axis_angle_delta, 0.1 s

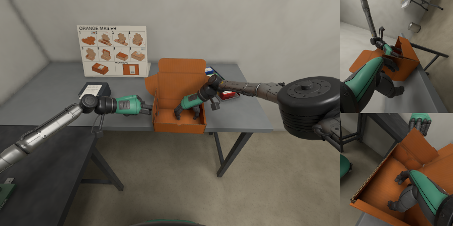R 569 -68 867, 2 0 -100, 2 100 0, 62, tips 15 10 124, 23 87 125, 6 86 125, -10 41 64, -22 40 58. L 534 140 932, 55 -24 -80, 3 96 -27, 51, tips 15 -15 124, 24 -78 125, 6 -84 125, -10 -40 66, -21 -39 59. Base. Head 2 46. Camera 91 3 1415, 68 2 -74, 3 -100 0

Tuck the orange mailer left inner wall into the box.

right position: -0.3 -0.3 -1.3; rotation: -0.73 0.36 0.58 0.9; gripper: 6.4; thumb: 0.0 -0.1 0.1; index: 0.1 -0.1 0.1; middle: 0.0 0.0 0.1; ring: 0.0 0.0 0.0; little: 0.0 0.0 0.0
left position: 1.1 -1.2 1.4; rotation: 0.78 0.22 -0.59 2.5; gripper: 5.0; thumb: 0.0 0.0 0.0; index: 0.0 0.0 0.0; middle: 0.1 0.2 0.0; ring: 0.0 0.0 -0.1; little: 0.0 0.0 0.0
base: 0.0 0.0 0.0
head: 0.1 0.0
